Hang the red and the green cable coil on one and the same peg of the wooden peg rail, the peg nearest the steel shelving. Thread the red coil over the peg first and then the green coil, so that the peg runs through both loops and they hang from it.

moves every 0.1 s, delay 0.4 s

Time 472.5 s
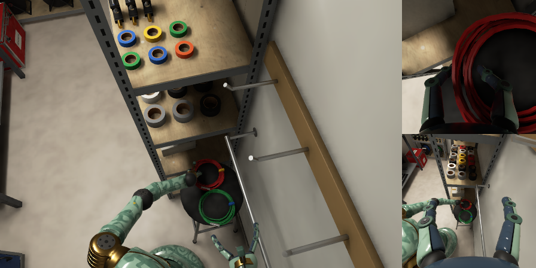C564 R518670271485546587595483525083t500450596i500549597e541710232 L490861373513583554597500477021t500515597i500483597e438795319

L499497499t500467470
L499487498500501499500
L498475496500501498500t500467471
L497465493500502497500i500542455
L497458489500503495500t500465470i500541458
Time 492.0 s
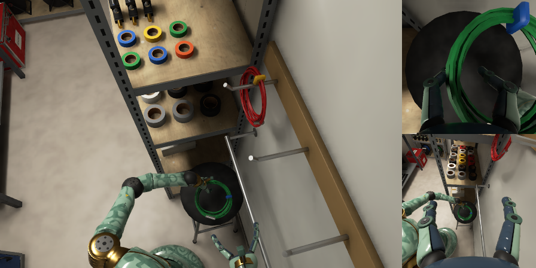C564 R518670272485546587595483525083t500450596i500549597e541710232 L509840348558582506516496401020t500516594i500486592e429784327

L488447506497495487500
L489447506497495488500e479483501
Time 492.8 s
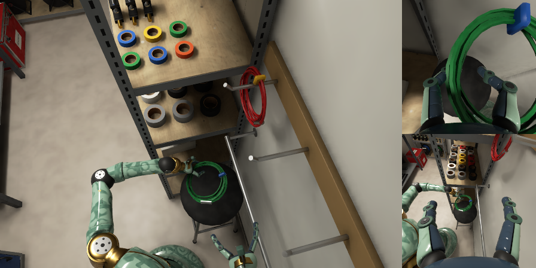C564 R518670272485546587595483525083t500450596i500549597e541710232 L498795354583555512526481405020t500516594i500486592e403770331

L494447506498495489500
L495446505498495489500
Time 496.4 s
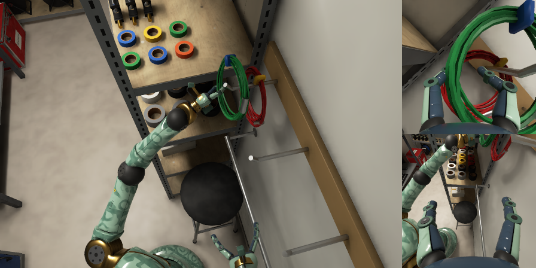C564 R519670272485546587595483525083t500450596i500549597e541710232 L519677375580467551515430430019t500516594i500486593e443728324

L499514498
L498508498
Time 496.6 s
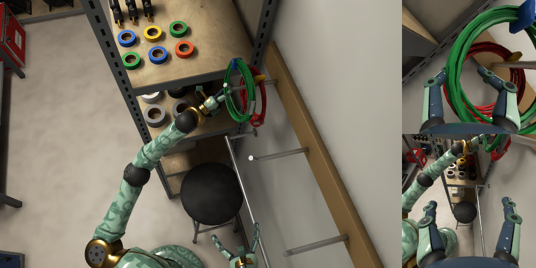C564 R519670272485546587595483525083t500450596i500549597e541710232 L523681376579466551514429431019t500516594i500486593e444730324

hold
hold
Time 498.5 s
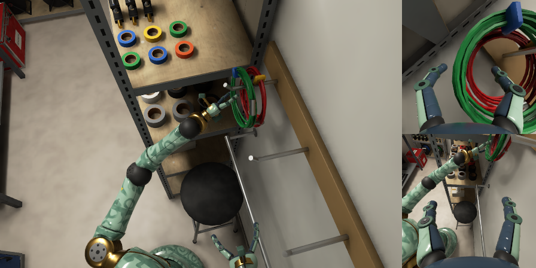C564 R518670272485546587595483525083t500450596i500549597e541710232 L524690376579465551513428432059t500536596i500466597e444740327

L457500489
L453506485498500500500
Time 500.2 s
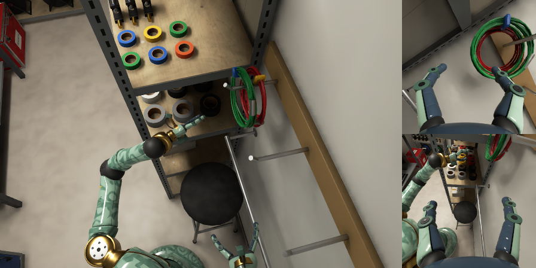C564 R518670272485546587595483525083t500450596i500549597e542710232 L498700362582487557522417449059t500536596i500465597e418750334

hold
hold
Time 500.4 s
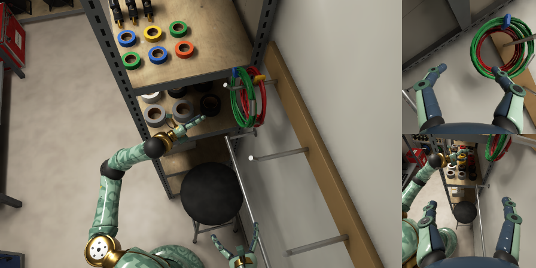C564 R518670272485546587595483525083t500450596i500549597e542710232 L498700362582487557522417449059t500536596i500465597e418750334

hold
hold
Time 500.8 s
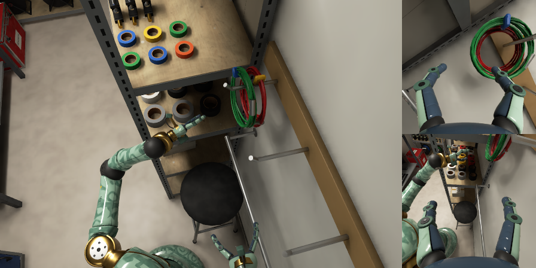C564 R518670272485546587595483525083t500450596i500549597e542710232 L498700362582487557522417449059t500536596i500465597e418750334

hold
hold
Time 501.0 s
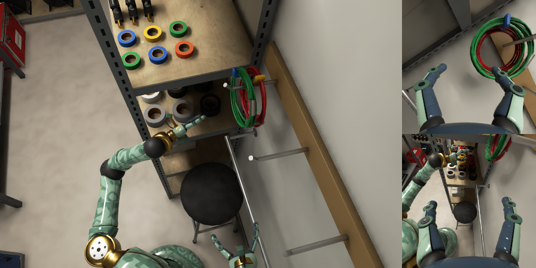C564 R518670272485546587595483525083t500450596i500549597e542710232 L498700362582487557522417449059t500536596i500465597e418750334

done
